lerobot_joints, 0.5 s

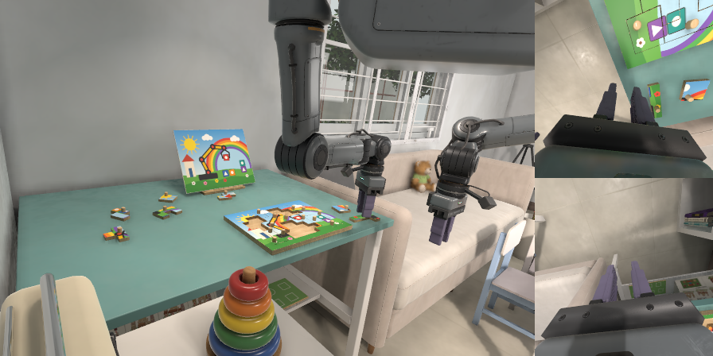R joints 47 35 -91 108 -73 -41 103, 290 -136 72, 0 0 -100, -81 59 0, 28. L joints 3 -3 -23 90 -20 -94 -23, 407 56 66, 0 0 -100, 91 42 0, 28. Torso joints 518. Base. Camera -552 105 408, 92 27 -27, 30 -95 8
{"right_j1.pos": 47.5, "right_j2.pos": 35.4, "right_j3.pos": -91.2, "right_j4.pos": 108.1, "right_j5.pos": -73.4, "right_j6.pos": -40.5, "right_j7.pos": 103.0, "right_grip.pos": 29, "left_j1.pos": 3.0, "left_j2.pos": -2.6, "left_j3.pos": -22.5, "left_j4.pos": 89.6, "left_j5.pos": -19.7, "left_j6.pos": -93.5, "left_j7.pos": -22.8, "left_grip.pos": 29, "t1.pos": 517.8, "forward.pos": 0.0, "left.pos": 0.0, "turn_left.pos": 0.0}

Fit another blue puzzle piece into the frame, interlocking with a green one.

{"right_j1.pos": 47.5, "right_j2.pos": 35.4, "right_j3.pos": -91.2, "right_j4.pos": 108.0, "right_j5.pos": -73.4, "right_j6.pos": -40.5, "right_j7.pos": 103.0, "right_grip.pos": 29, "left_j1.pos": 6.2, "left_j2.pos": -3.4, "left_j3.pos": -20.1, "left_j4.pos": 85.8, "left_j5.pos": -20.1, "left_j6.pos": -92.9, "left_j7.pos": -24.7, "left_grip.pos": 29, "t1.pos": 517.8, "forward.pos": -0.1, "left.pos": 0.2, "turn_left.pos": 0.0}
